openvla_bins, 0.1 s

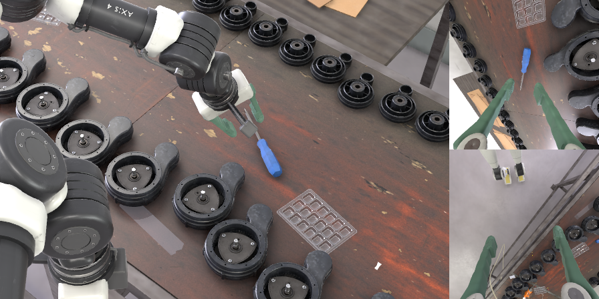R -154 216 905, -3 64 77, -12 -76 64, 124. L 36 -57 1471, 28 29 91, -87 48 12, 44. Camera 1241, 3 -64 -77

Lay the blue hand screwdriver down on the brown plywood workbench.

done
